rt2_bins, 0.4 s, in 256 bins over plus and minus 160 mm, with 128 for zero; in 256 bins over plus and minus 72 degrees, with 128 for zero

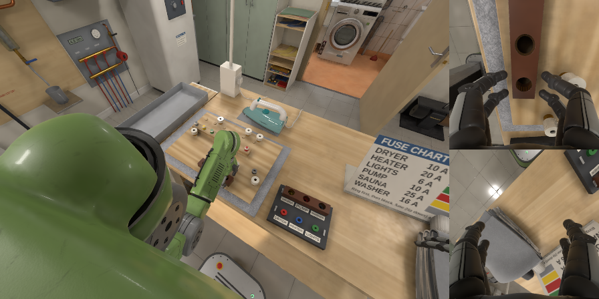R 469 -413 205, 0 1 -100, 58 81 1, 126, tips 18 -74 147, 18 74 147, -18 74 147, -18 -74 147. L 407 275 40, -1 0 -100, 100 0 -1, 56, tips 19 36 146, 18 -36 146, -18 -36 146, -18 36 147. Base. Head 37 53. Camera 93 44 764, 48 37 -80, 60 -80 0

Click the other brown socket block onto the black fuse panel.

0 128 128 128 128 128 128 0 128 128 128 128 128 128 128 128 128 128 128 128 128 128 121 128 128 128 143 128 128 128 128 128 128 128 128 128 128 128 128 128 128 128 128 128
